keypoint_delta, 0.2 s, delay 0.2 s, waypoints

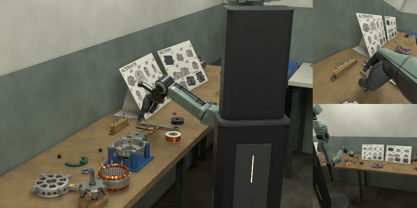R -71 786 2178, -46 89 4, 9 0 100, 15, tips 20 32 148, 20 80 150, 8 53 90, -13 49 80. Base. Camera 884, 0 32 95, 100 0 0

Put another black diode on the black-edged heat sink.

R411516395512499464488498471t500500500i500500500m500500500r500500500 B500500500
